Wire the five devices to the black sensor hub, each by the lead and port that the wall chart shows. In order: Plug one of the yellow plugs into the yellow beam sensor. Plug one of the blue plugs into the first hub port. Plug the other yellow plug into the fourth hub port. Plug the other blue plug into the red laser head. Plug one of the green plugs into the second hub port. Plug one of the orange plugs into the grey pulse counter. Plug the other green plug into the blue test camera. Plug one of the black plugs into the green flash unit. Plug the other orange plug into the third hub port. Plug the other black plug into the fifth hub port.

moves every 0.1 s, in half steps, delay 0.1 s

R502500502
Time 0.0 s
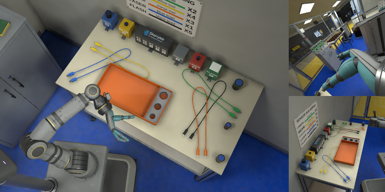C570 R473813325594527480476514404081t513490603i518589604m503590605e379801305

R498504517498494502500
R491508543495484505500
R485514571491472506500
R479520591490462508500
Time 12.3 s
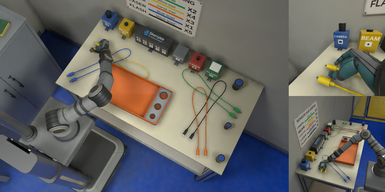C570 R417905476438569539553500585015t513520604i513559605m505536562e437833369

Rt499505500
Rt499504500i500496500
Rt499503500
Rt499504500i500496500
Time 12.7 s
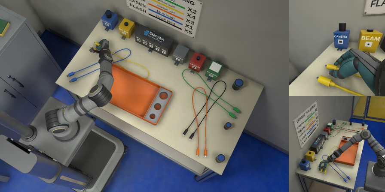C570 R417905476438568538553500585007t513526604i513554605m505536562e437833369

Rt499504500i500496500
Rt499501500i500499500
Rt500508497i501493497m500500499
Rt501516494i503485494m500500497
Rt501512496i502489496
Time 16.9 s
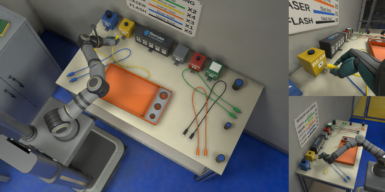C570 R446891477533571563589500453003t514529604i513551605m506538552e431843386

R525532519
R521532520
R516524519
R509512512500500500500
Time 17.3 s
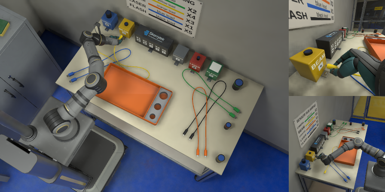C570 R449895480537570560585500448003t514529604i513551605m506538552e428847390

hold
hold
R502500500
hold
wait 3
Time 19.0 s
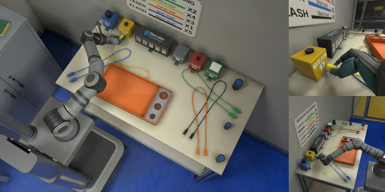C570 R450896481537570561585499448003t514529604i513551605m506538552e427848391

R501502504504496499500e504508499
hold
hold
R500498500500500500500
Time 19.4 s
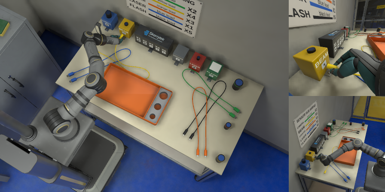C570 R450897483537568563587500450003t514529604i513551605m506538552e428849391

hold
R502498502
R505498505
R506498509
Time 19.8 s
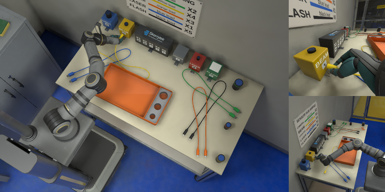C570 R450897483537568563587500450003t514529604i513551605m506538552e428849391

R506498511
R506498509
hold
Rt500510496i502488495
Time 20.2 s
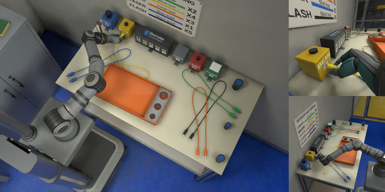C570 R451897484537569563586500450003t513529604i513551605m506538552e427850392

Rt501512495i503486494
Rt501515495i503484494
Rt502517493i503483493
Rt502519492i503481492
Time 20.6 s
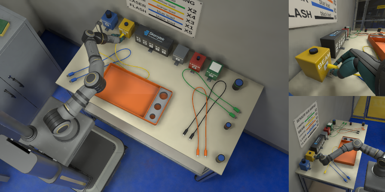C570 R451897484537569563586500450003t513529604i514551605m506538552e427850392

Rt502520492i503480491
Ri504480491
hold
hold
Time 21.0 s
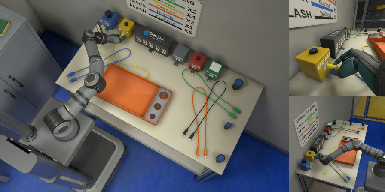C570 R451897484537569563586500450002t513529604i514551605m506538552e427850392

hold
R505502511t503521491i504478490
R506504519t503523490i504477489
Rt504523490
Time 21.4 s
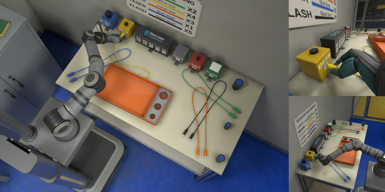C570 R451897485537569563586500450002t512529604i513551605m506538552e426850392

hold
hold
hold
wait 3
R505502513
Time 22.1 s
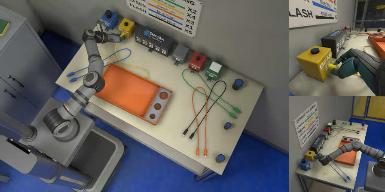C570 R452897485537569563586500449002t512530604i515551605m506538552e425850393

R505504515t506522490
R505504515
hold
hold
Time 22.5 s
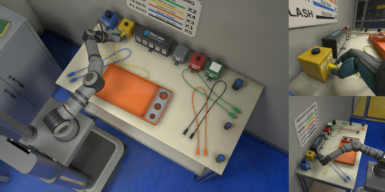C570 R452897486537569563586500449002t512530603i515551605m506538552e425851394

hold
hold
Rt507522491i503476489
hold
R502502510
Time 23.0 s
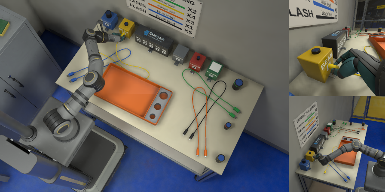C570 R452897486537569563586500449002t512530603i514551605m506538552e425851394

hold
hold
R500500502t509530483i507469482
R499500496t509532481i508467480
R499500494
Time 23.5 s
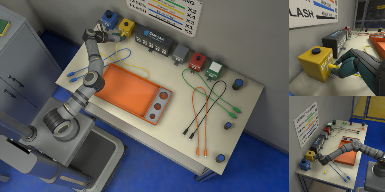C570 R452897486537568563586500450001t513530604i513551605m506538552e425850393

R499498496t506525487i505474486
Rt501509497i502490497
Rt498499500i500501500
Rt498499500i499501500
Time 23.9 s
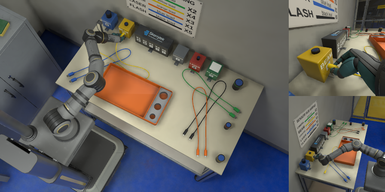C570 R452897486537568563587500450003t514530604i514552605m506538552e426850393

Rt499499500i499502500
Rt500498500i500502500
Rt500493500i500505500m500500501
Rt500492500i500505500m500500502
Rt500494500i500503500m500499507
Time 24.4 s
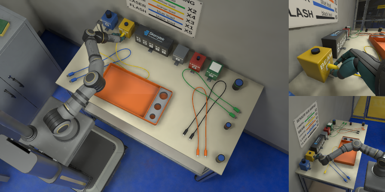C570 R452897486537568563587500450008t513526604i513555605m506538553e426850393

Rm500499507
R500496498m500499506
R496484493m499500504
R493468485
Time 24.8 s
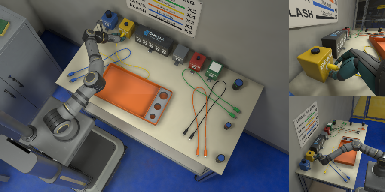C570 R452897486537569563587500450015t513520604i513559605m506536560e426850392

R487454476
R483452467m500500501
R480454465e517474474
R483462467
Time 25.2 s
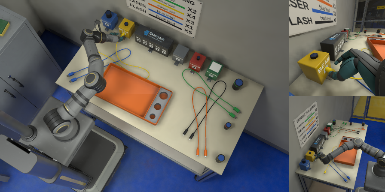C570 R449890481537568563587500450015t513520604i513559605m505536562e429844388

R487476478
hold
hold
hold
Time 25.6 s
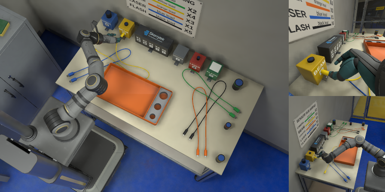C570 R447886478537568563587500450015t513520604i513559605m505536562e430843386

R489500488500492500500
R478504474500482500500
R470504464498468500500
R471506463498460500500
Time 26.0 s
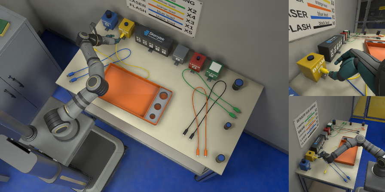C570 R445886476533568565589500455015t513520604i513559605m505536562e431842384

R472504465498454500500
R472504467498452500500
R472502467498452502500e530488422
R472502467498452502500e528496420
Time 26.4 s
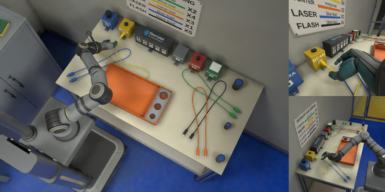C570 R439887469512569571599499484015t513520604i513559605m505536562e438837369

R472502467498452502500
R473502469498452500500
R473500469498452500500
R473502469498452500500
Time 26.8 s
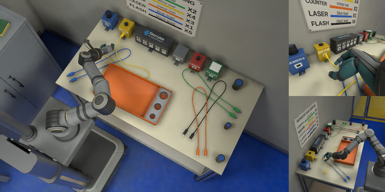C570 R434887465494570571600500509015t513520604i513559605m505536562e441837359

R475502469498452500500
R475500469500452500500
R473500471500452500500e498496435
R473502471500452500500e493492442
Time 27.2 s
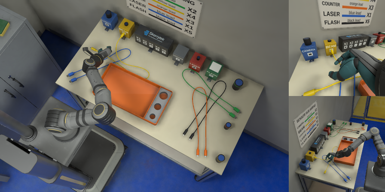C570 R428888459475571566593499536015t513520604i513559605m505536562e442835347

R471502472498452500500e489484451
R473502471498452500500
R471502472498452500500
R471502472498452500500
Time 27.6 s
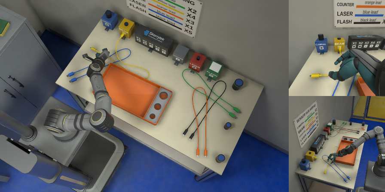C570 R423888454457571556579500561015t513520604i513559605m505536562e440832338

R472502473498452500500
R472500473500452500500
R474498475500452500500
R474498473500452500500
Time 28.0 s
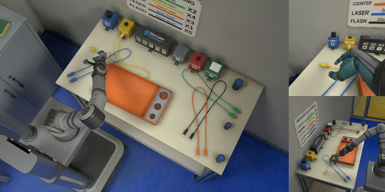C570 R417889448442572539556500583015t513520604i513559605m505536562e429814341

R472498473498452500500
R469500472498452500500
R469502472498452500500
R469502472500450500500
